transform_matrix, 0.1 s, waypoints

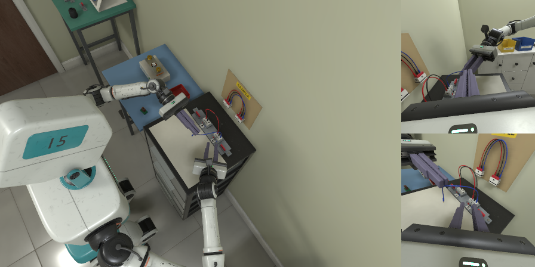R 549 -67 75, 60 64 -48, 73 -69 0, 24. L 511 8 134, 18 -96 -23, -98 -18 0, 3. Base. Camera 191 -350 1128, 30 31 -90, 83 -56 8
right matrix: 0.328 0.728 0.601 0.549 0.345 -0.685 0.641 -0.067 0.879 -0.003 -0.476 0.075; gripper: 0.024
left matrix: 0.042 -0.983 0.178 0.511 -0.226 -0.183 -0.957 0.008 0.973 0.000 -0.230 0.134; gripper: 0.003
base: 0.000 0.000 0.000

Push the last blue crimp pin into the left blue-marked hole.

right matrix: 0.300 0.745 0.596 0.500 0.324 -0.667 0.671 -0.043 0.897 -0.009 -0.441 0.074
left gripper: 0.006
